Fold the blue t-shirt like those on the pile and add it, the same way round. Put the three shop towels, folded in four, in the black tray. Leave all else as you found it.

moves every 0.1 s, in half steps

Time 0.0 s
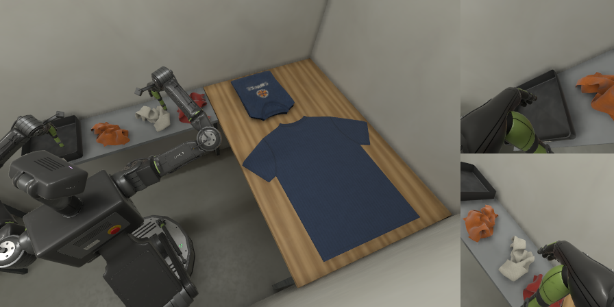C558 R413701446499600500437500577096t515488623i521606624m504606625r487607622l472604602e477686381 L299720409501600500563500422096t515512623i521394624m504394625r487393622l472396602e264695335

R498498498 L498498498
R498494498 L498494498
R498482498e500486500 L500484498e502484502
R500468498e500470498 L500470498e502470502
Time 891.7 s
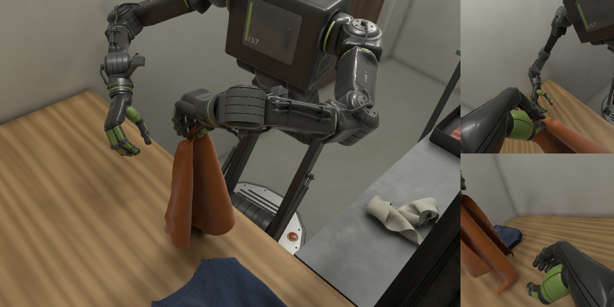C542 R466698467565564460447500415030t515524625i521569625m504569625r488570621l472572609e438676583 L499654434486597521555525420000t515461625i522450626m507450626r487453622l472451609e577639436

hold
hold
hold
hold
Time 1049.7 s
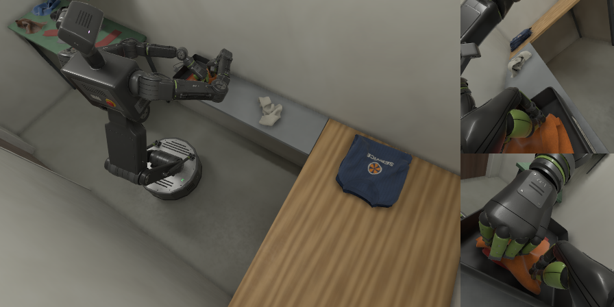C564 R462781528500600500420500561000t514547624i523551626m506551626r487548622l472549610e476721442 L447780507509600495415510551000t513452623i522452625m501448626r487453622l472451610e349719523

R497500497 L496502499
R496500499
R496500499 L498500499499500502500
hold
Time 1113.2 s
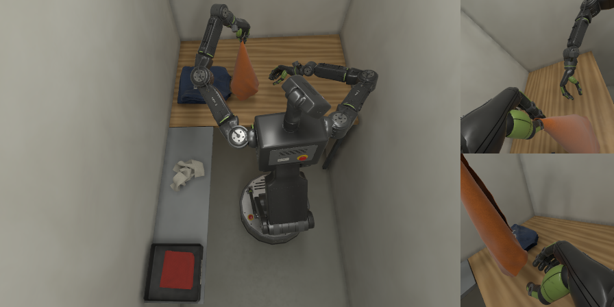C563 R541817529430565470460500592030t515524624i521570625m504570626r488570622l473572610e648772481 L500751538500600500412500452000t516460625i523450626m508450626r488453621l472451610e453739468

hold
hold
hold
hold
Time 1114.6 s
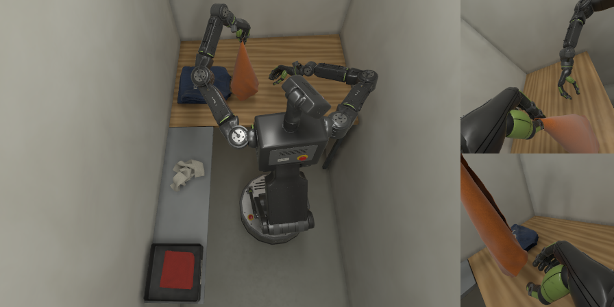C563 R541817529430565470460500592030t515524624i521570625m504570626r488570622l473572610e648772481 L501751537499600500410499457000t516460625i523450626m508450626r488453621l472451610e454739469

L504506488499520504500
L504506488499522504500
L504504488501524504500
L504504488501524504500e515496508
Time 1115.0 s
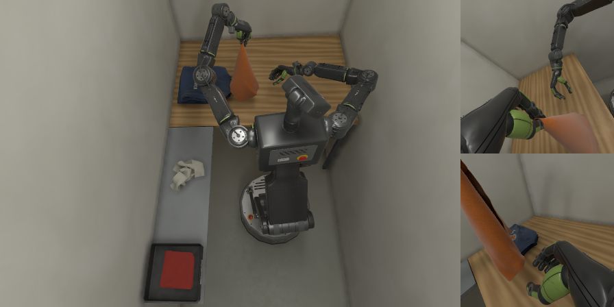C563 R541817529430565470460500592030t515524624i521570625m504570626r488570622l473572610e648772481 L501753535496600501404497473000t516460625i523450626m508450626r488453621l472451610e456740470

L504506486499522504500
L504504486499522504500
L504506486499522504500
L504506486499524504500
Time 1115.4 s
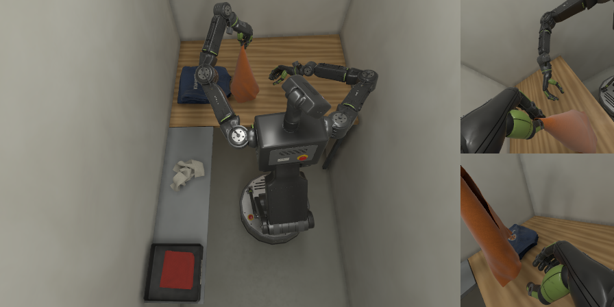C563 R541817529430565470460500592030t515524624i521570625m504570626r488570622l473572610e648772481 L502754533493600501401493489000t517460625i523449626m508451626r488453621l472451610e459739471

L502506489501524502500
L502504489501522502500
L504506486499522504500
L504506486499524504500
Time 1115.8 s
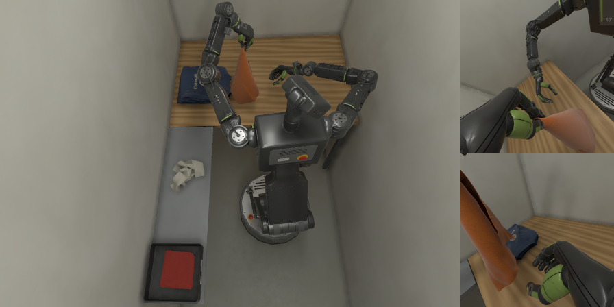C563 R541817529430565470460500592030t515524624i521570625m504570626r488570622l473572610e648772481 L503756531491600503401491506000t517459625i523449626m508451626r488453621l472451610e461740473

L504506486499524504500
L504504486499522504500
L504504486501522504500
L502506487501522504500
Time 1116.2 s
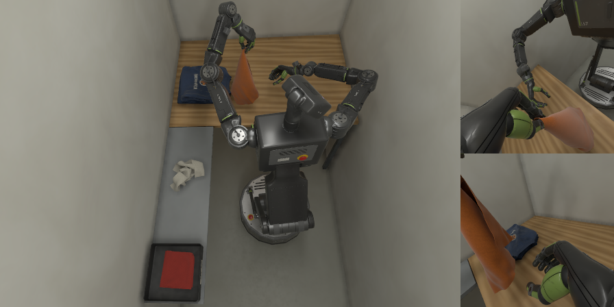C563 R541817529430565470460500592030t515524624i521570625m504570626r488570622l473572610e648772481 L504757529489599505403488523000t517459625i523449626m508451626r488453621l472451610e464740474

L502506487499524504500
L504506488499524504500
L504506486499522504500e514496504
L504506486499522504500
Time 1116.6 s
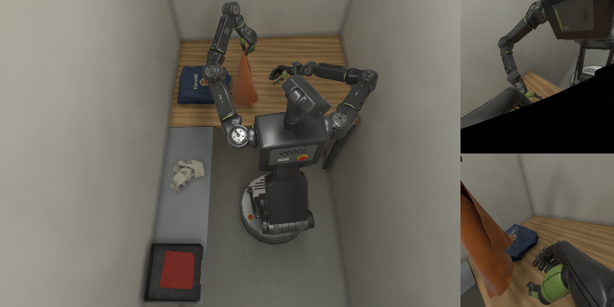C563 R541817529430565470460500592030t515524624i521570625m504570626r488570622l473572610e648772481 L504759527487599507409485540000t517459625i523449626m508451626r488453621l472451610e466740475

L502504487501522504500
L502504489501520502500e511496502
L501502489501514502500e506490500
L501502491501510502500e506490498
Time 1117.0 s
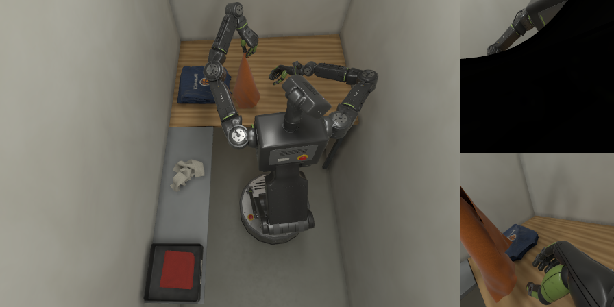C563 R541817529430565470460500592030t515524624i521570625m504570626r488570622l473572610e648772481 L505760525486599509416483552000t517459625i523449626m507451626r488453621l472451610e467739475

hold
L499498496500502500500
hold
hold
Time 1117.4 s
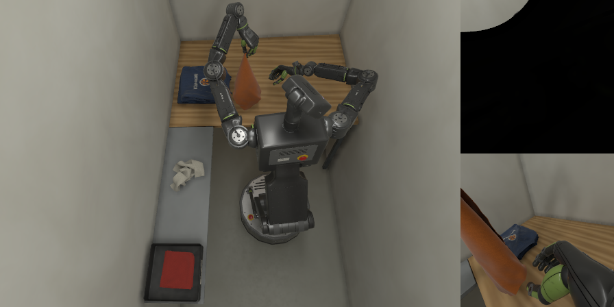C563 R541817529430565470460500592030t515524624i521570625m504570626r488570622l473572610e648772481 L505761525486599510418483554000t517459625i523449626m507451626r488453621l472451610e467738475

hold
hold
hold
hold
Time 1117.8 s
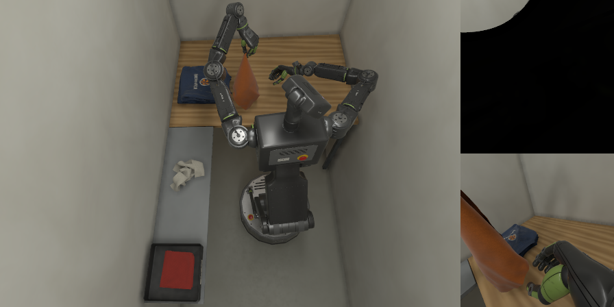C563 R541817529430565470460500592030t515524624i521570625m504570626r488570622l473572610e648772481 L505760525486599510418483554000t517459625i523449626m507451626r488453621l472451610e467738475

hold
hold
hold
hold
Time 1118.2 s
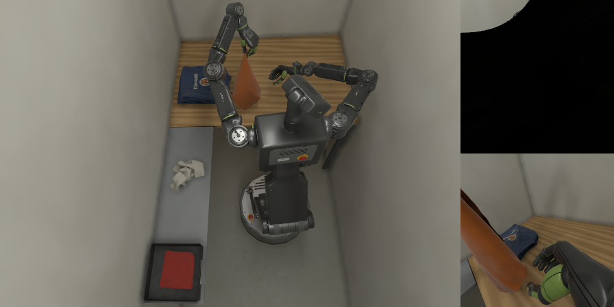C563 R541817529430565470460500592030t515524624i521570625m504570626r488570622l473572610e648772481 L505760525486599510418483554000t517459625i523449626m507451626r488453621l472451610e467739475

hold
hold
hold
hold
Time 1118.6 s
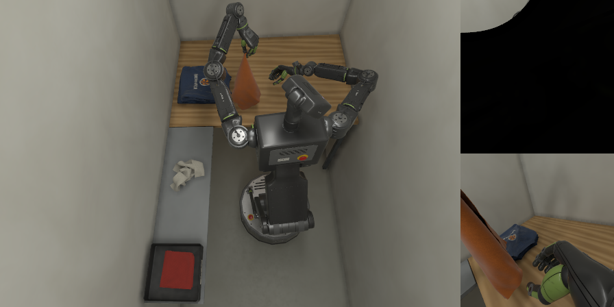C563 R541817529430565470460500592030t515524624i521570625m504570626r488570622l473572610e648772481 L505760525486599510418483554000t517459625i523449626m507451626r488453621l472451610e467739475

hold
hold
hold
hold
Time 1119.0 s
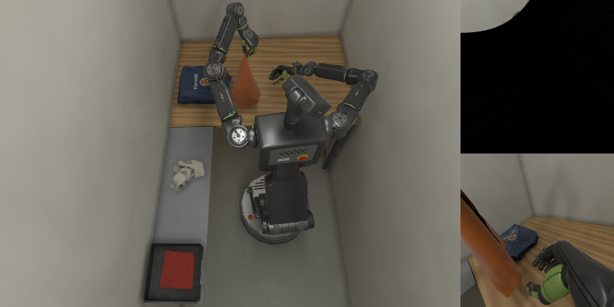C563 R541817529430565470460500592030t515524624i521570625m504570626r488570622l473572610e648772481 L505760525486599510418483554000t517459625i523449626m507451626r488453621l472451610e467739475

hold
hold
hold
hold
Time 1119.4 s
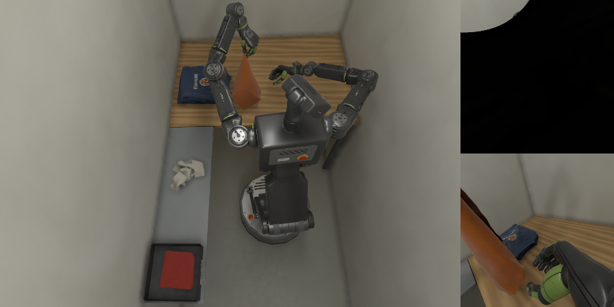C563 R541817529430565470460500592030t515524624i521570625m504570626r488570622l473572610e648772481 L505760525486599510418483554000t517459625i523449626m507451626r488453621l472451610e467739475

hold
hold
hold
hold
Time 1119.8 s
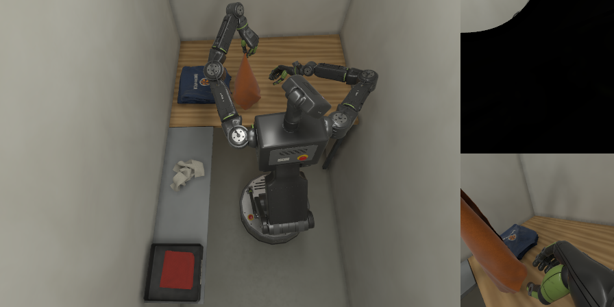C563 R541817529430565470460500592030t515524624i521570625m504570626r488570622l473572610e648772481 L505760525486599510418483554000t517459625i523449626m507451626r488453621l472451610e467739475

hold
hold
hold
hold
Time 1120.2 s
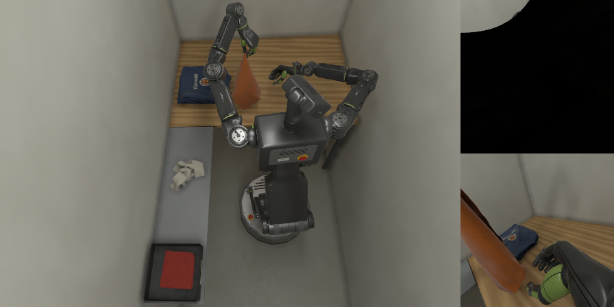C563 R541817529430565470460500592030t515524624i521570625m504570626r488570622l473572610e648772481 L505760525486599510418483554000t517459625i523449626m507451626r488453621l472451610e467739475

hold
hold
hold
hold
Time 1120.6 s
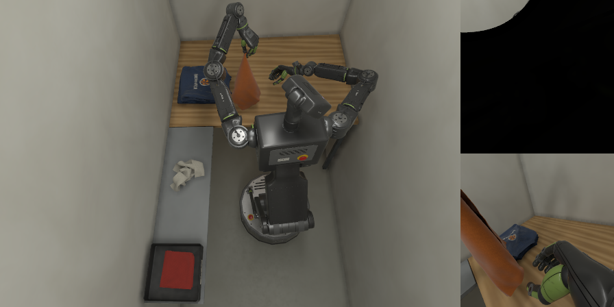C563 R541817529430565470460500592030t515524624i521570625m504570626r488570622l473572610e648772481 L505760525486599510418483554000t517459625i523449626m507451626r488453621l472451610e467739475

hold
hold
hold
hold
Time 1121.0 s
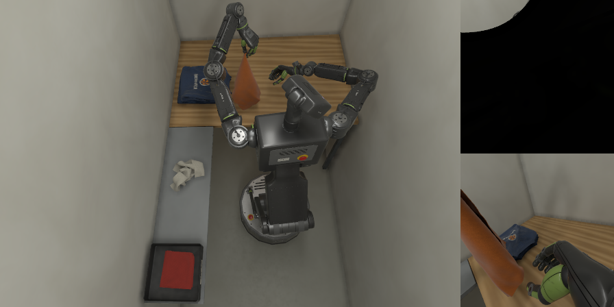C563 R541817529430565470460500592030t515524624i521570625m504570626r488570622l473572610e648772481 L505760525486599510418483554000t517459625i523449626m507451626r488453621l472451610e467739475

hold
hold
hold
hold
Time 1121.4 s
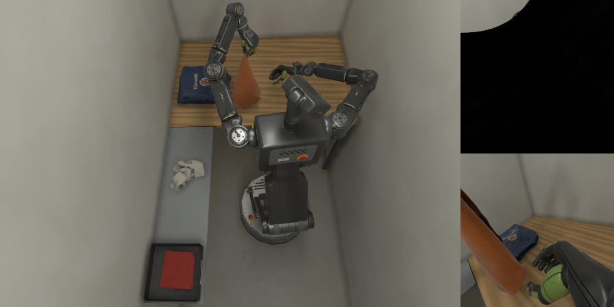C563 R541817529430565470460500592030t515524624i521570625m504570626r488570622l473572610e648772481 L505760525486599510418483554000t517459625i523449626m507451626r488453621l472451610e467739475

hold
hold
hold
hold
hold
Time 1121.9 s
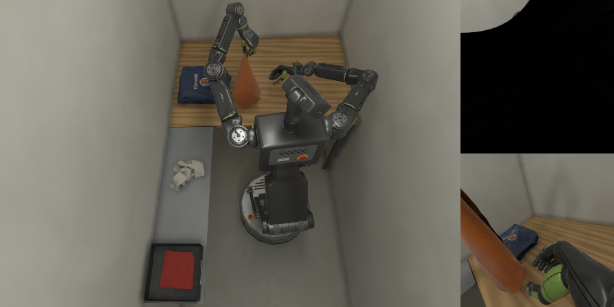C563 R541817529430565470460500592030t515524624i521570625m504570626r488570622l473572610e648772481 L505760525486599510418483554000t517459625i523449626m507451626r488453621l472451610e467739475

hold
hold
hold
hold
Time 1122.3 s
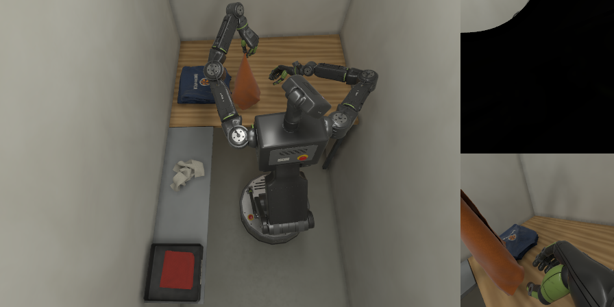C563 R541817529430565470460500592030t515524624i521570625m504570626r488570622l473572610e648772481 L505760525486599510418483554000t517459625i523449626m507451626r488453621l472451610e467739475

hold
hold
hold
hold
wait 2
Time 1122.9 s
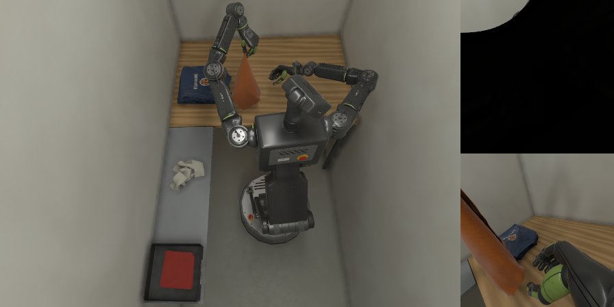C563 R541817529430565470460500592030t515524624i521570625m504570626r488570622l473572610e648772481 L505760525486599510418483554000t517459625i523449626m507451626r488453621l472451610e467739475

hold
hold
hold
hold
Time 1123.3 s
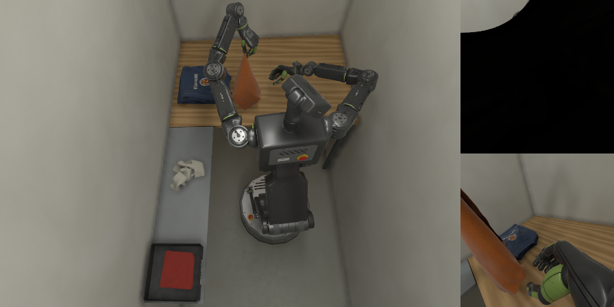C563 R541817529430565470460500592030t515524624i521570625m504570626r488570622l473572610e648772481 L505760525486599510418483554000t517459625i523449626m507451626r488453621l472451610e467739475

hold
hold
hold
hold
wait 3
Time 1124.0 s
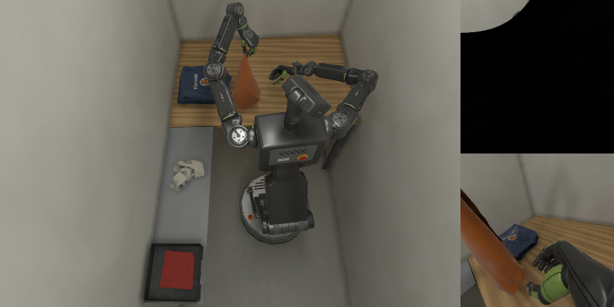C563 R541817529430565470460500592030t515524624i521570625m504570626r488570622l473572610e648772481 L505760525486599510418483554000t517459625i523449626m507451626r488453621l472451610e467739475

hold
hold
hold
R497498499
R494502502498502501500
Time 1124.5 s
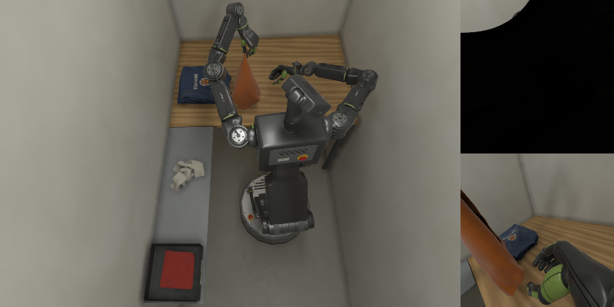C563 R541817529430565470460500592030t515524624i521570625m504570626r488570622l473572610e648772481 L505760525486599510418483554000t517459625i523449626m507451626r488453621l472451610e467739475

R494504506499504503500
R491508511499504503500
R489510517499506503500e481504513
R483512518499508503500e479504513
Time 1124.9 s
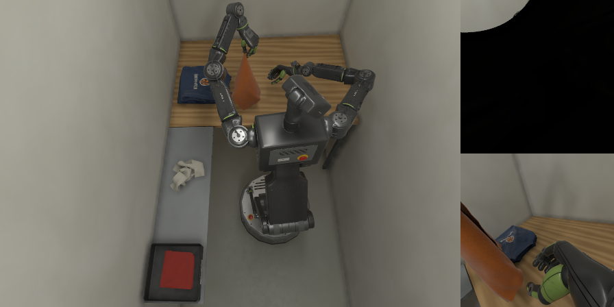C563 R539819533427563472464500593030t515524624i521570625m504570626r488570622l473572610e646773482 L505760525486598510418483554000t517459625i523449626m507451626r488453621l472451610e467738475

R483512518499508504500e479502513
R482514515499508504500e477504514
R482512515499508504500e477502514
R479512512499508504500e475490515
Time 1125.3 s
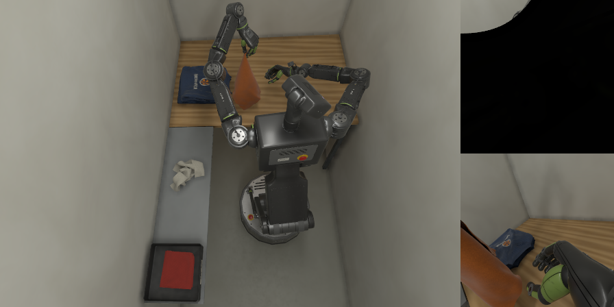C563 R535823537424560475469500595030t515524624i521570625m504570626r488570622l473572610e641773485 L505761525486599510418483554000t517459625i523449626m507451626r488453621l472451610e467738475

R480512509499510503500e474488515
R480512505499510503500e479502512
R480512503499508503500e482520508 L499500496
R477512500499506503500e488536502
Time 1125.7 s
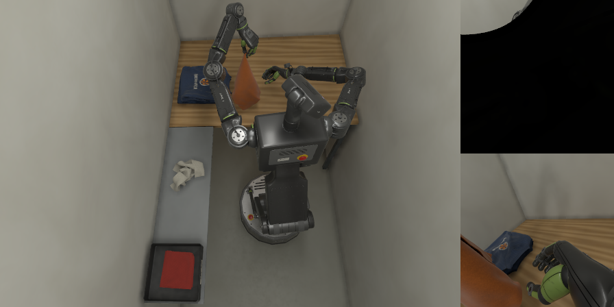C563 R530826539421558479475501597030t515524624i521570625m504570626r488570622l473572610e637773487 L505761525486599510418483554000t517459625i523449626m507451626r488453621l472451610e467739475

R474510498499504503500e484540503
R471510495501504502500e484542501
R468510494e480538503
R468508492e478530503
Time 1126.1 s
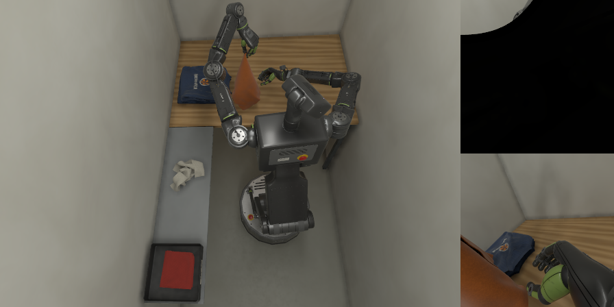C563 R524828538420557480476500597030t515524624i521570625m504570626r488570622l473572610e634782488 L505761525486599510418483554000t517459625i523449626m507451626r488453621l472451610e467738475

R471510491e480526503
R482506489e487522500
R489504487e495518497
R495500480e501516496
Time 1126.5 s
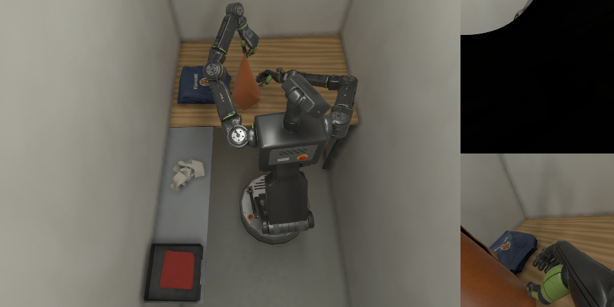C563 R520830537420557481476500597030t515524624i521570625m504570626r488570622l473572610e631787487 L505761525486599510418483554000t517459625i523449626m507451626r488453621l472451610e467739475

R499500473e506518492
R500500468e509522489
R499500465e509524489
R499500465e509522489
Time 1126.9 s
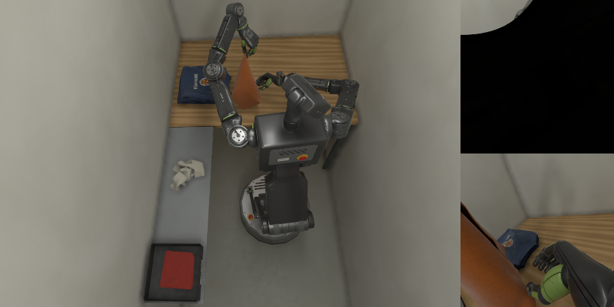C563 R520830530420557481477500597030t515524624i521570625m504570626r488570622l473572610e634792485 L505761525486599510418483554000t517459625i523449626m507451626r488453621l472451610e467739475

R499498466e509520489
R497498467e507518489
R497500467e503516490
R496498470e503514490
